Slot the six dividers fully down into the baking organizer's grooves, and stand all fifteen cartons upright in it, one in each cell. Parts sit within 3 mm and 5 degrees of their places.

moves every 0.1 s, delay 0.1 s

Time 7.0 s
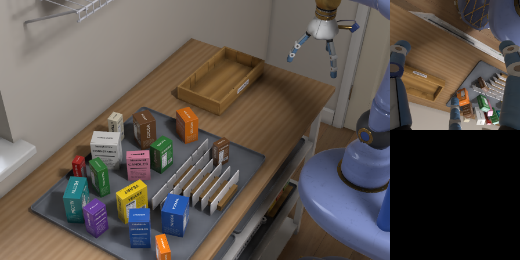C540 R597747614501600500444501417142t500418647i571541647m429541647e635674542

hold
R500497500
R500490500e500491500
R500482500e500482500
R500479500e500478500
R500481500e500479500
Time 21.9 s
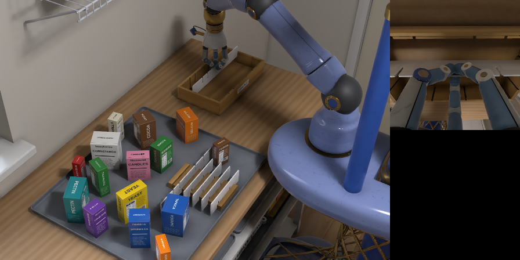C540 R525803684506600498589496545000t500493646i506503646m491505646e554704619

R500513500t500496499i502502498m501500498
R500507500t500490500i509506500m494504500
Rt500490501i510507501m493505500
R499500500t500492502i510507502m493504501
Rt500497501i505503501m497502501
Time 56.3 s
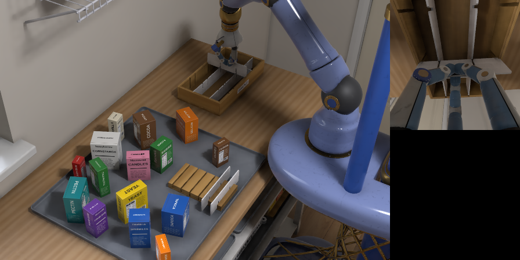C540 R536798684503600507459494591000t500493646i506502645m492506646e562692615

hold
R500506500
R500514500
R500518500
R501518500t500509495i489494493m513492492
R501516500t500503499i496498498m505497498
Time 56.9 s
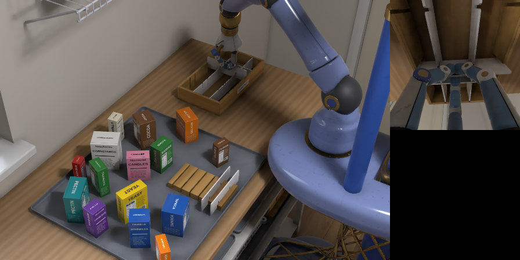C540 R536803684503600507459494591000t500493646i506502645m492506646e561695617

R500513500t500499500i501500500m499500500
R500507500t500499500i501501500m499501500
R501502499t500498499i501501499m499501499
Rt500498499i502501499m499501499
Rt500495500i505503500m495502499
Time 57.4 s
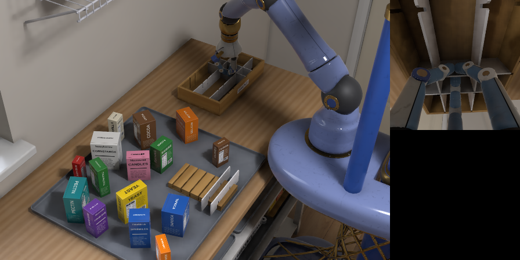C540 R536809684503600507459494591004t500491646i508503646m490507647e560697619

R500500500t500494501i506505501m495502500
Rm497501500
hold
Rt500499500
R500498500t500499500i501501501
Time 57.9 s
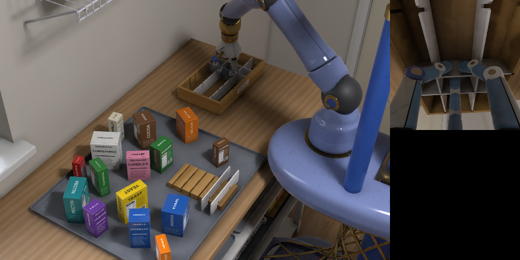C540 R536809684503600507459494591016t500484646i514508646m485509646e560697619

R500490500
R500480498t500498500i502501500m499501500
R499473488500501501500i502501500
R498472477500502501500
R497478463499503500500
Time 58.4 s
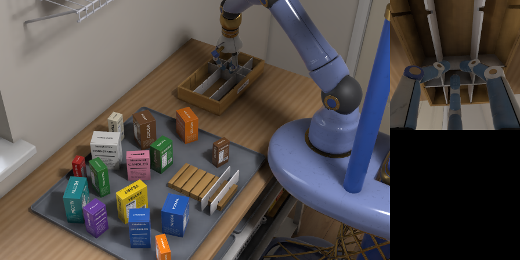C540 R536801682502600508460494591020t500482646i515509646m485509646e562692615

R495486453499504500500
R494492448499505500500
R495495446498505500500
R495498446498505500500
R495499447498505500500
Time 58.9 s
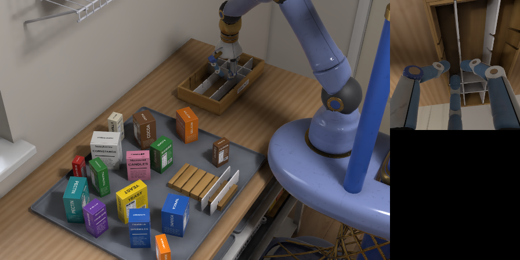C540 R534794657501600507467494594021t500482646i516509646m484510646e566680598

R494500447498505500500
R494500447498505501500
R495500447498505501500e508490473
R495500447498504500500
R494500447498504500500
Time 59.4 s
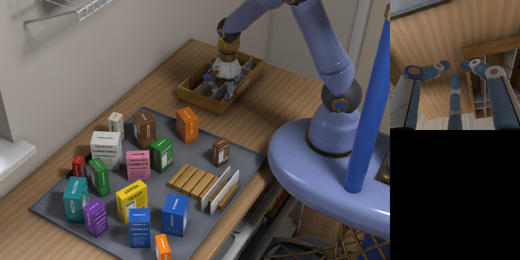C540 R531793631501600505475495597021t500482646i516509646m484510646e570673583

R494499447498505500500
R495499447498505500500
R495500447499504500500
R495500448499504500500
R495499448498505500500
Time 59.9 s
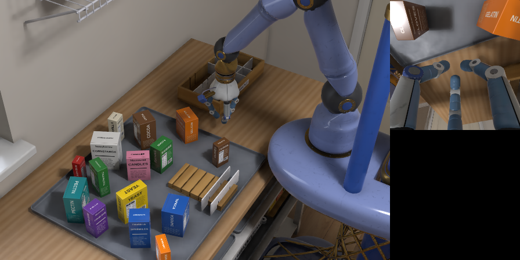C540 R527793599501600504484496599021t500482646i516509646m484510646e576669571

R494499448498505501500
R494499447498505501500
R495500447498505500500
R495501448498504500500
R494503448498504500500
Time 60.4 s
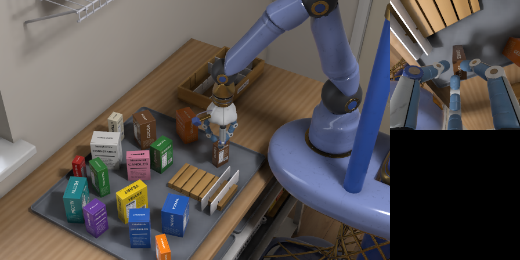C540 R524793569500600502494498600021t500482646i516509646m484510646e578669562

R494506449498505500500
R495512453499504501500
R495516460499503501500
R497517474
R498516488499501500500
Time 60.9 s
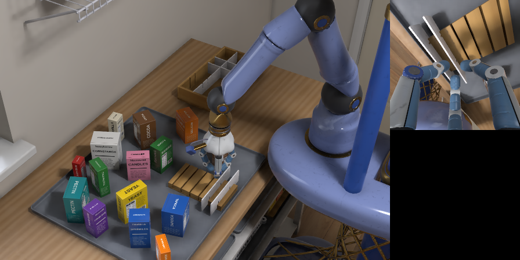C540 R522798543500600501501499600021t500482646i516509646m484510646e574673550

R499509496
R500503499
hold
hold
hold
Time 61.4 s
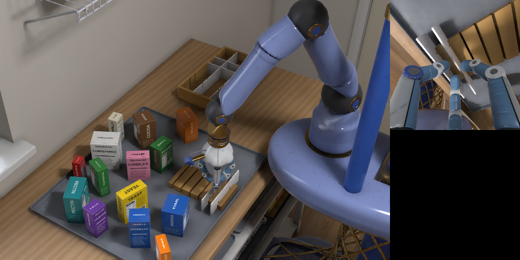C540 R521803539500600500502500600021t500482646i516509646m484510646e571675548

hold
R500499501
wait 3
R499506500500501500500
R499512500t500502500i498499500m502498500
R500513501t500505500i496498500m503497500
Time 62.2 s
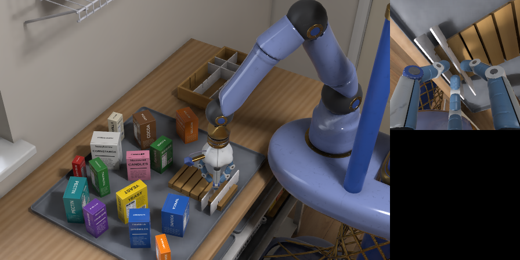C540 R521804539500600500503500600021t500482646i516509646m484510646e570675547

R501511501m504497500
R501506500t500505500i496498500m504498500
Rt500505500i496497500m504498500
Rt500505500i496497500m504498500
Rt500505500i495497500m504498500
